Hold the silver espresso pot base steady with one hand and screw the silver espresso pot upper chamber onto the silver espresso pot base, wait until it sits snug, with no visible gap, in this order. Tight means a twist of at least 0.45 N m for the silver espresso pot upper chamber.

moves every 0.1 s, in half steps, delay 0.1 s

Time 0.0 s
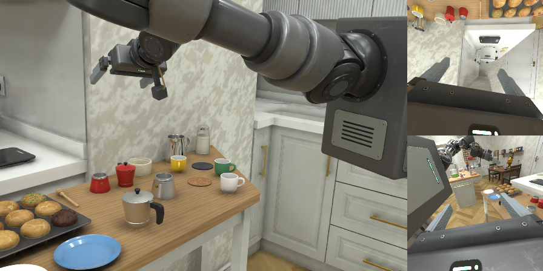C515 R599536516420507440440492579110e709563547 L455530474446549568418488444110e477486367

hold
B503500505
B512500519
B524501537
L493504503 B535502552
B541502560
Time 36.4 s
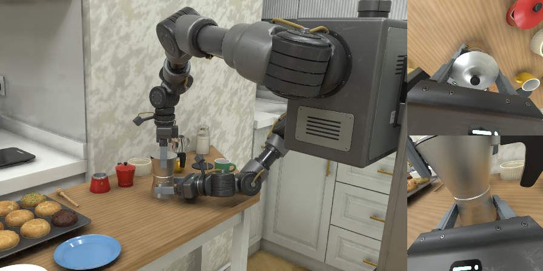C515 R473624555408518535535498594078e578574561 L475604554500600500492500600087e489500499

R500500500500500500532 L500500500500500500523
hold
hold
hold
hold
hold
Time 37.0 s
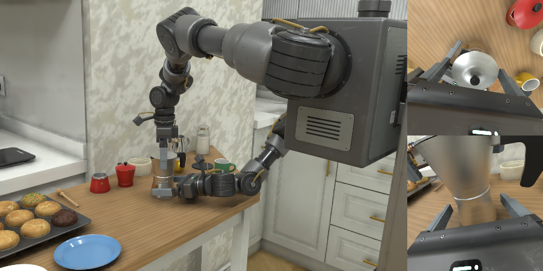C515 R472624555408518535535498594110e578574561 L475604554500600500492500600110e489500499

R505500497 L500496498
R513498495 L500484498500496500500
R529494490 L500462500500490500500e486484487
R551486482e526504524 L502434500502484500500e478472479
R566478477e539508530 L503416496508476502500e465456462
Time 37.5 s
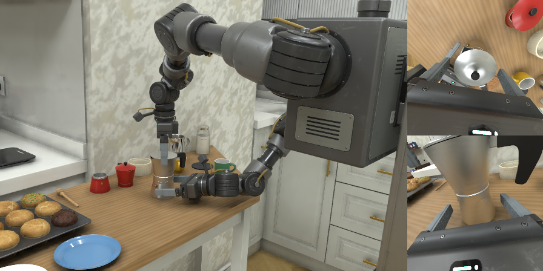C515 R477623553408518535535498594110e579574563 L475599554500600501487499599110e488499498

R570470476498500498500e536502534 L504410489519468506500e447438440
R566464475496500491500 L508418483529464508500
R562460474493498482500 L508432481537466510500
R558462475490498478500 L510448482539468510500
R553464482489498475500 L509458484537470510500
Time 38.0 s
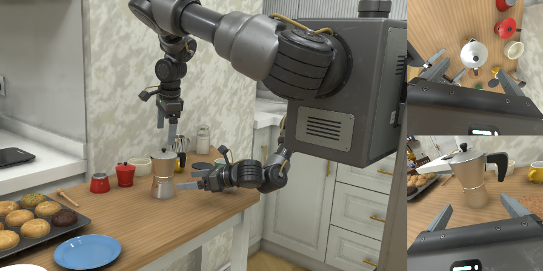C515 R494615547410528533534499594110e587572572 L476579550490597522461476589110e475485482

R544470486488498477500 L509466487529476508500
R531476490493498482500 L506476491519484506500
R518484493496498491500 L505488495511492504500
L501496496506496501500
hold
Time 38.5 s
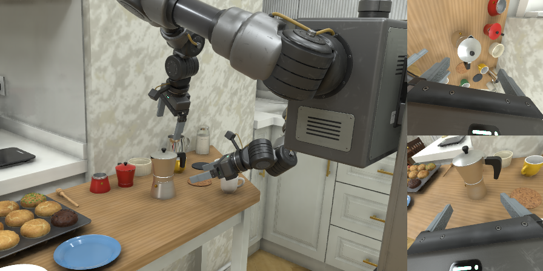C515 R503609544415543529533500595110e590565581 L478572548480590539450456575110e470480472

hold
hold
hold
hold
R500500500500500498500
hold
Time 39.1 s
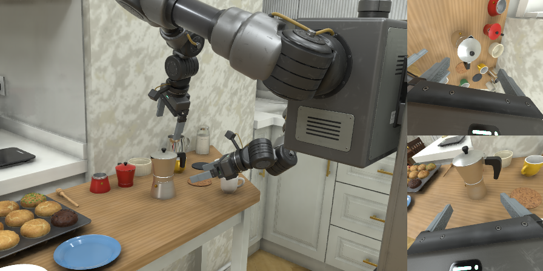C515 R503609544415543529533500595110e591565581 L478572548480590539449456575110e469480472

hold
hold
hold
hold
hold
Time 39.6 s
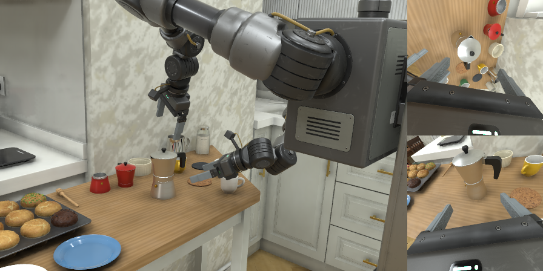C515 R503609544415544529533500595110e591565581 L478572548480590539449456575110e469480472

L500500500
hold
hold
hold
hold
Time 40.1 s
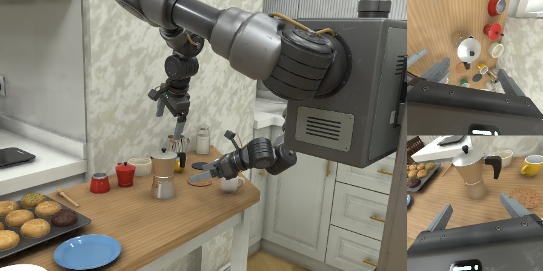C515 R502609544415544529533500595110e591565581 L478572548480590539449456575110e469480472

done
